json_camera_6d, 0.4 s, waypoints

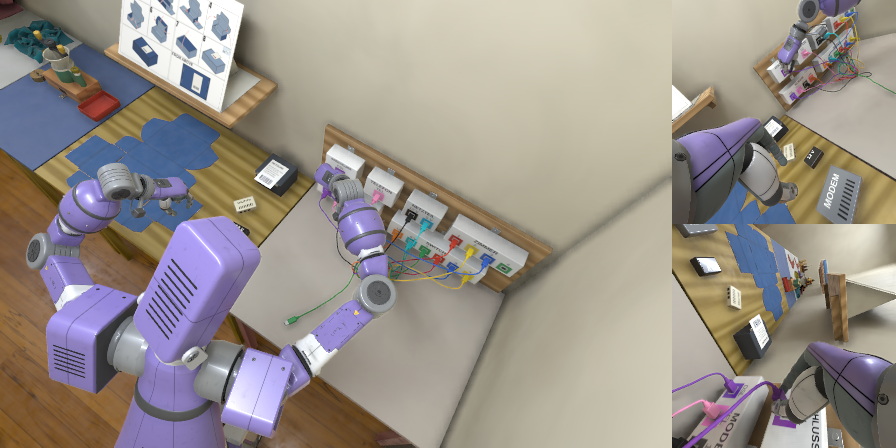R -10 -143 1265, 25 -9 96, -83 -52 17, 4, tips 16 33 125, 16 59 126, 7 45 62, -10 44 55. L -447 -44 1122, -10 50 86, -77 51 -38, 15, tips 15 -25 124, 15 -68 125, 6 -43 75, -10 -40 67. Base. Camera 1251, 10 -50 -86
{"right": {"position": [-0.010, -0.143, 1.265], "rotation": [-0.490, 0.847, 0.207, -0.834, -0.525, 0.172], "gripper": 0.004, "thumb": [0.016, 0.033, 0.125], "index": [0.016, 0.059, 0.126], "middle": [0.007, 0.045, 0.062], "ring": [-0.010, 0.044, 0.055]}, "left": {"position": [-0.447, -0.044, 1.122], "rotation": [0.632, 0.697, -0.338, -0.769, 0.511, -0.384], "gripper": 0.015, "thumb": [0.015, -0.025, 0.124], "index": [0.015, -0.068, 0.125], "middle": [0.006, -0.043, 0.075], "ring": [-0.010, -0.040, 0.067]}, "base": [0.000, 0.000, 0.000]}

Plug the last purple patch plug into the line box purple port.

{"right": {"position": [-0.007, -0.150, 1.269], "rotation": [-0.497, 0.853, 0.159, -0.841, -0.518, 0.152], "gripper": 0.000, "thumb": [0.019, 0.059, 0.114], "index": [0.020, 0.035, 0.116], "middle": [0.007, 0.045, 0.062], "ring": [-0.010, 0.044, 0.055]}, "left": {"position": [-0.447, -0.044, 1.122], "rotation": [0.632, 0.697, -0.338, -0.769, 0.511, -0.384], "gripper": 0.016, "thumb": [0.015, -0.025, 0.125], "index": [0.016, -0.068, 0.126], "middle": [0.006, -0.043, 0.074], "ring": [-0.010, -0.040, 0.067]}, "base": [0.000, 0.000, 0.000]}
